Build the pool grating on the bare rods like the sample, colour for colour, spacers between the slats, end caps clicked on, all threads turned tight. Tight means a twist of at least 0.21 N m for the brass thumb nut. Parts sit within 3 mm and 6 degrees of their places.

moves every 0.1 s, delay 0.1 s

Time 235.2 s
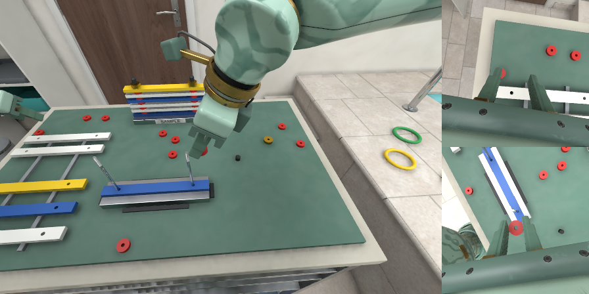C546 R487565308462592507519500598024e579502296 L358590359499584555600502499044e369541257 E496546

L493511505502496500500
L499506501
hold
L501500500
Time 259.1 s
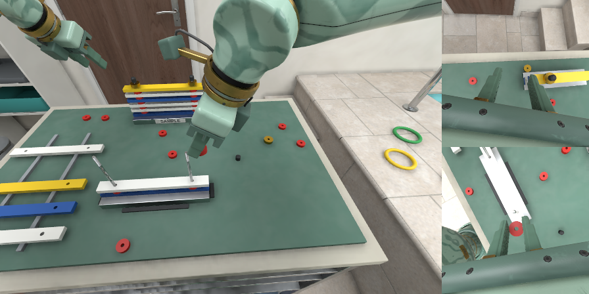C546 R486565307461592507518500598022e578501295 L411560379511582556598500481044e388533281 E496546

R489500501 L491509500
R486501502 L482517501
R487501502 L475525501501500500500
R490501502 L469532501
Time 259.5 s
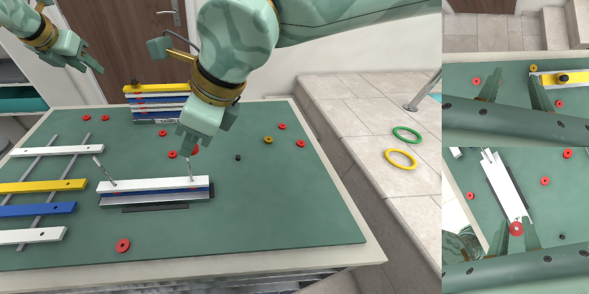C546 R481565308462592507518500598022e574501296 L405566380511582556598500481044e386535280 E496546

R493502501 L466534502
R496502501 L464535502
R499503500 L465535502
R501505499 L469534502
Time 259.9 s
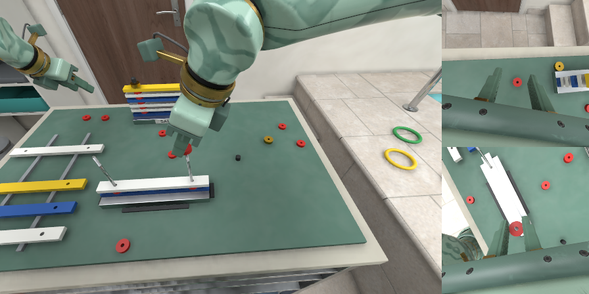C546 R479566309461592507518500598022e571502297 L390581380511582556598500481044e384543277 E496546

R501506499 L475531501
R500508500 L485523501
R499511499 L495514500
R499511499500500500500 L499507500
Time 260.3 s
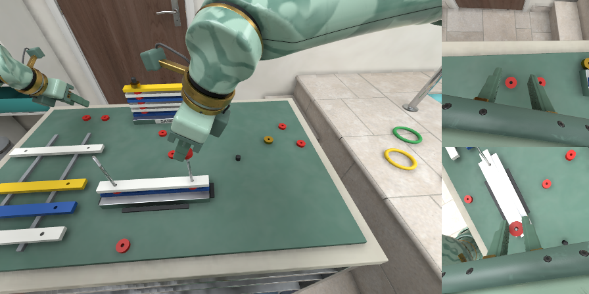C546 R479570309461592507518500598023e571503298 L381593381511582556598500481044e385549278 E496546

R499510500e497500501
R500509500e498501501 L500499499
R500509499e499503502
R500512499500500502500
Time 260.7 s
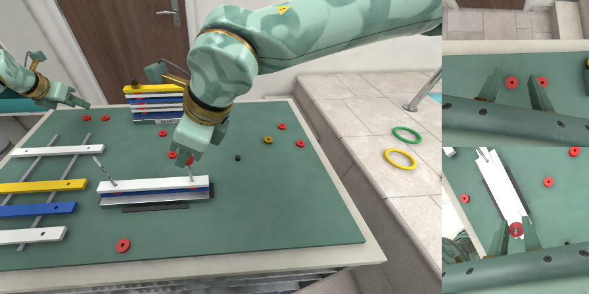C546 R479575309462592507518500598023e570504299 L381595381511582556598500481044e385550278 E496546

R501515499500500503500
R501521499501500505500
R501524499501500506500
R501525499501500504500
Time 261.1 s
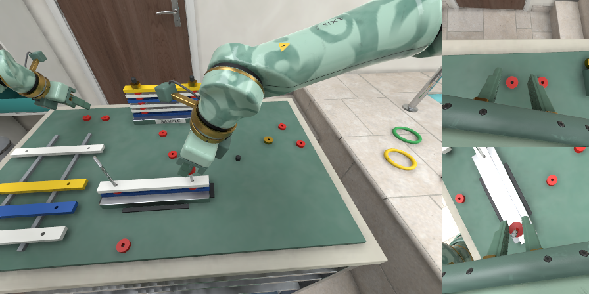C546 R479584309455589508518500598022e572511302 L381595381511582556598500481044e385550278 E496546

R501523499
R500516499500500501500
R500509499
R501504499
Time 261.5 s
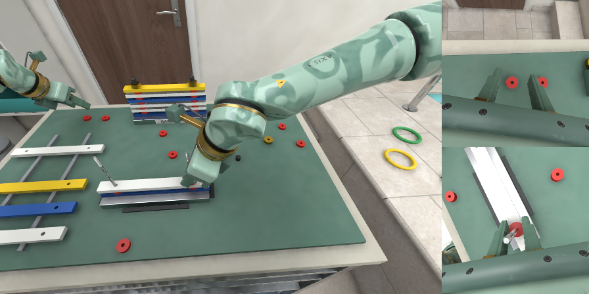C546 R479592309454588509519500598022e572515303 L381595381511582556598500481044e385550278 E496546

hold
hold
L500505499
L500510499
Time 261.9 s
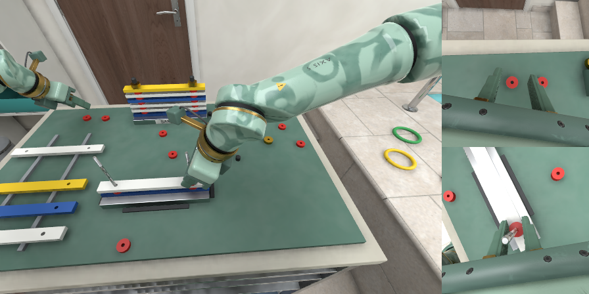C546 R479592309453588509519500598022e572515303 L381595381511582556598500481044e385550278 E496546

L500514499
L501516499
L501516499
L501513500
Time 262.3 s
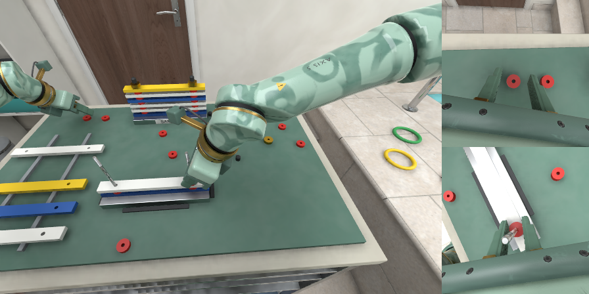C546 R479592309453588509519500598022e572515303 L381602381511582556598500481044e385553278 E496546

L500508500
L500504499
hold
hold
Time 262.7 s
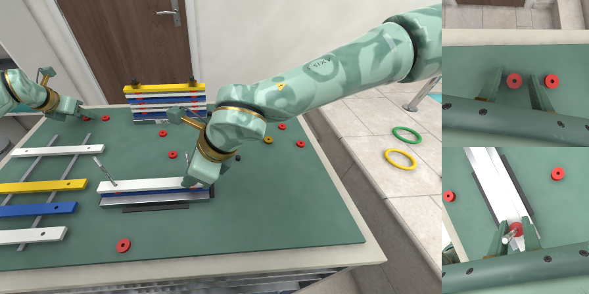C546 R479592309453588509519500598022e572515303 L381605381511582556598500481044e386555278 E496546

L500499500
L500499500500500500474
hold
hold
hold
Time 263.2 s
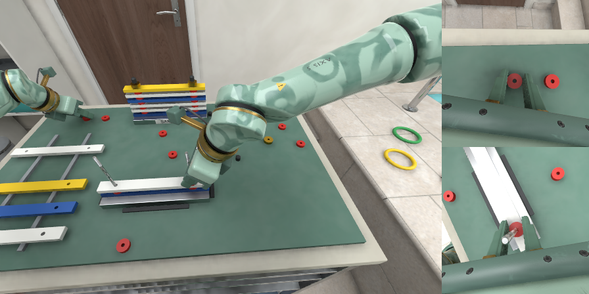C546 R479592309453588509519500598022e572515303 L381605381511582556598500481024e386555278 E496546

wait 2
R501500499500500499518 L500493499
R501499499 L502485497500501500500
R503494499 L510480487500506500500
R509488497 L518478475499512501500
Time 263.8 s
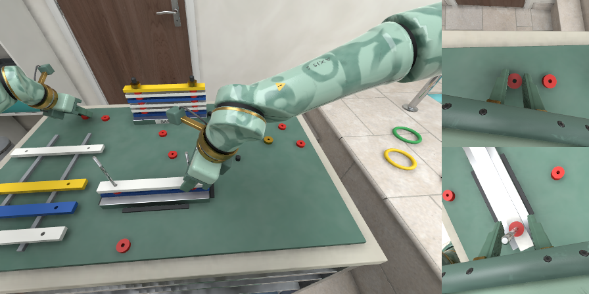C546 R479592309454588509519500598040e571515303 L381602380511582556598500481024e385553277 E496546

R520482491 L524478466499517501500
R529477485 L528480461499519501500
R528474476e529482482 L529481459499520500500
R521475471e523480482 L529482460498520500500
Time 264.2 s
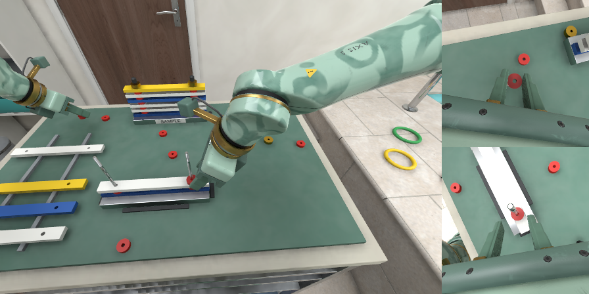C546 R487585306454588509519500598040e580511299 L391593368521583552592502460024e375550266 E496546

R513481476 L528482460498520501500
R507488484 L528482460498520501500
R504494492 L529482460498520501500
L528482460499520500500
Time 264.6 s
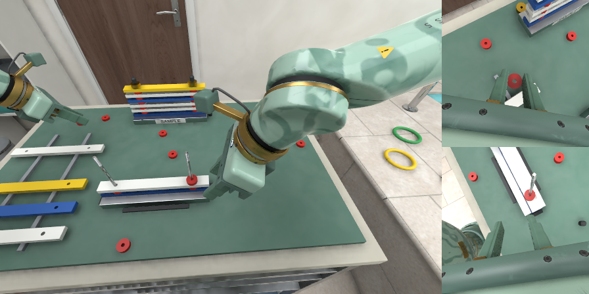C546 R494576296454588509519499598040e588504294 L403585351534584543576502435024e369547257 E496546

L528482459499520500500
L528482459498520501500
L527482460498520501500
L527482460498520501500
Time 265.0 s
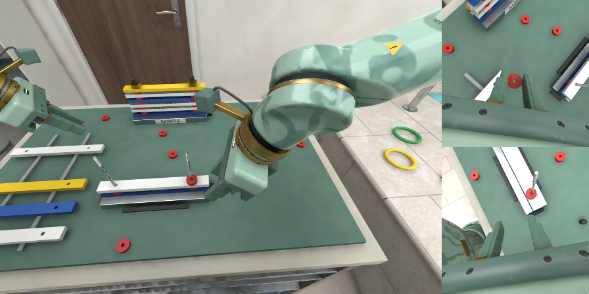C546 R494576295454588509519500598040e588504293 L415577333543585530554502416024e366544250 E496546

L527481459499520501500
L527482460499520501500
L525482461498519501500
L523484465498517500500
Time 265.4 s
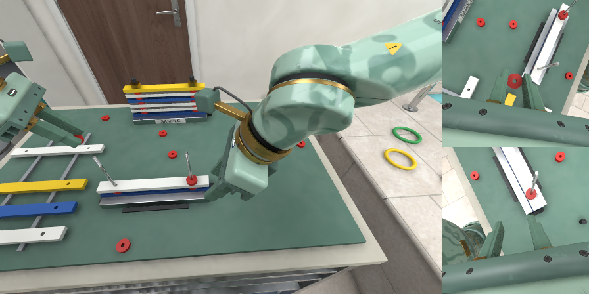C546 R494576295454588509519500598040e588504293 L427570316548586515527502404024e365541248 E496546

L517491475499513500500
L509498485499508500500
L504501493
hold
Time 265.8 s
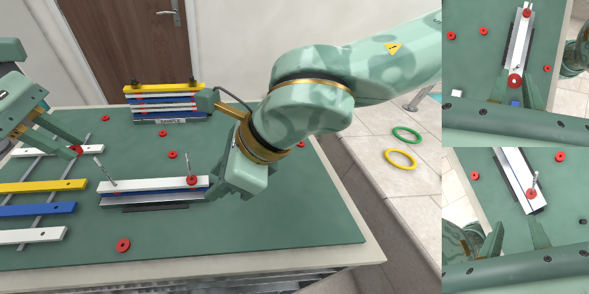C546 R494576295454588509519500598040e588504293 L434566305550587504508500400024e365540248 E496546

hold
L500499500
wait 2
L505500500
L510500500
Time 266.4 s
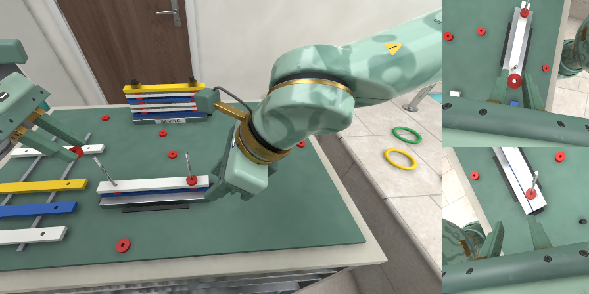C546 R494576295454588509519500598040e588504293 L435566305550587504508500400024e365540248 E496546

L513500500
L513501500
L510502501
L507502501
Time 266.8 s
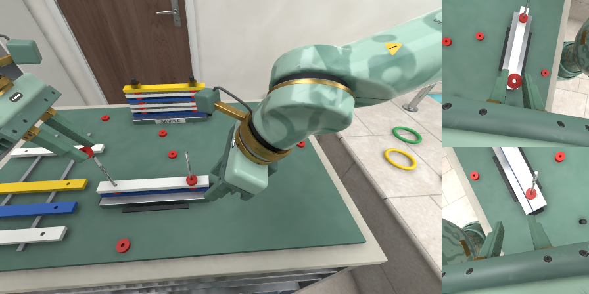C546 R494576295454588509519500598040e588504293 L439566305550587504508500400024e366540251 E496546

L504502500
L501503499
L500504499
L500506500
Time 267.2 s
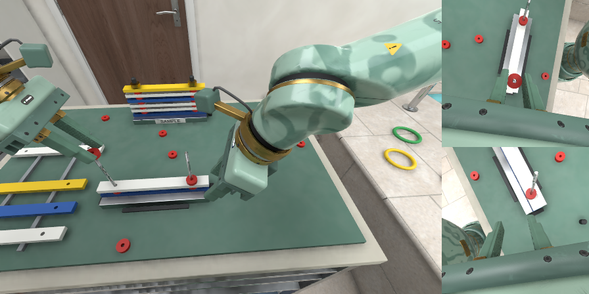C546 R494576295454588509519500598040e588504293 L441568305550587504508500400024e366541253 E496546

L501509500
L501511499
L501511499
L500510500
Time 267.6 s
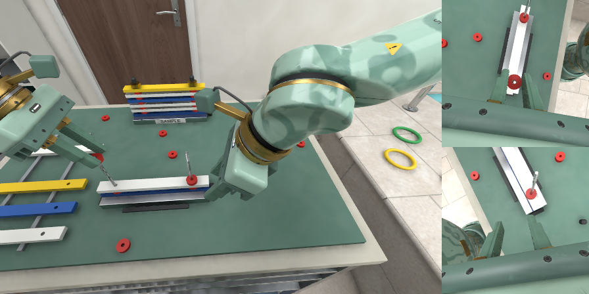C546 R494576295454588509519500598040e588504293 L442571305550587504508500400023e366542252 E496546

L500510500
L500509500
L500511500500500499500
L500515500500500497500
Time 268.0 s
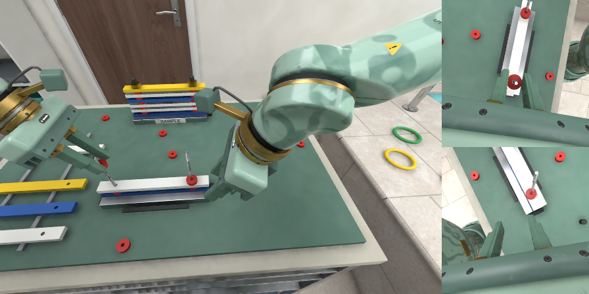C546 R494576295454588509519500598040e588504293 L442576305550587504508500400023e366544251 E496546

L499520500501500495500
L499525500501500494500
L499526500e498505493
L499523500500500498500
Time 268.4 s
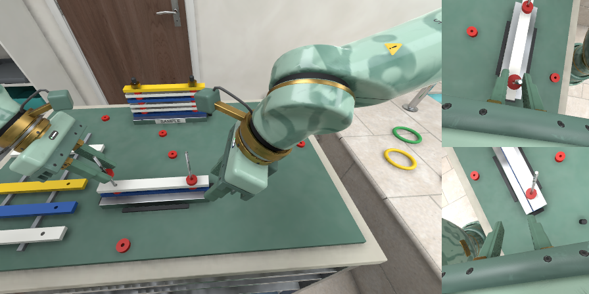C546 R494576295454588509519500598040e588504293 L441586305556583504508500400023e365547247 E496546

L500516500
L500509500
L500504500
hold
